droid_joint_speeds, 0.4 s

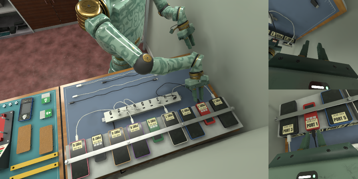R joints 78 12 -96 65 64 -100 -45, 642 -164 131, 54 -46 -70, -65 -76 0, 25. L joints 22 28 -35 129 44 -105 68, 467 147 169, 69 -14 -71, 19 98 0, 29. Torso joints 389. Base. Camera 520 -616 832, -26 39 -88, 85 53 -1

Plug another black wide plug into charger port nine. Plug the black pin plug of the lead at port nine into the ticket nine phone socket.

[0.08, 0.11, -0.01, 0.44, 0.23, -0.39, 0.34, 0.77, 0.18, -0.03, -0.03, -0.11, 0.36, -0.32, -0.11, 0.74, 0.003, 0.000, 0.000, 0.000]
